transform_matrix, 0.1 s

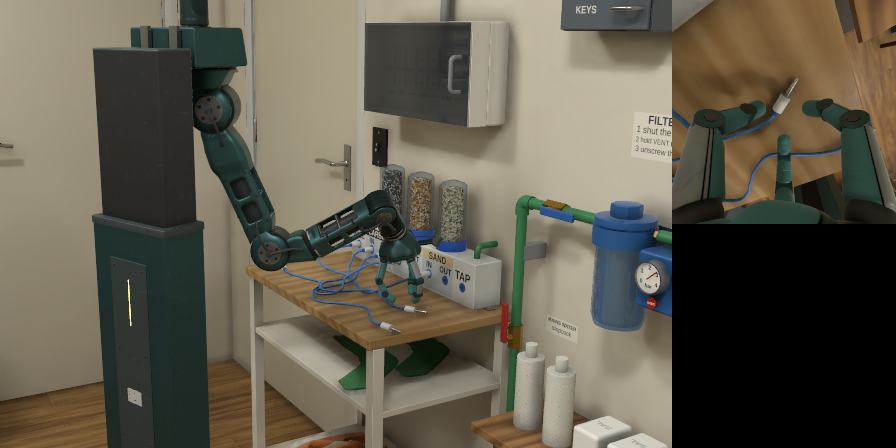R 382 -319 47, 10 -12 -99, -98 -19 -8, 50, tips 0 -34 152, 29 17 153, -29 17 153. Base. Camera -1212 -1376 662, 76 61 -23, 62 -78 0
matrix: 0.177 -0.979 0.100 0.382 -0.975 -0.189 -0.117 -0.319 0.133 -0.077 -0.988 0.047; gripper: 0.050; thumb: 0.000 -0.034 0.152; index: 0.029 0.017 0.153; middle: -0.029 0.017 0.153
base: 0.000 0.000 0.000

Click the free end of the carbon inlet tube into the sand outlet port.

matrix: 0.110 -0.990 0.092 0.384 -0.985 -0.121 -0.124 -0.322 0.134 -0.077 -0.988 0.032; gripper: 0.041; thumb: 0.000 -0.029 0.152; index: 0.024 0.014 0.153; middle: -0.024 0.014 0.153
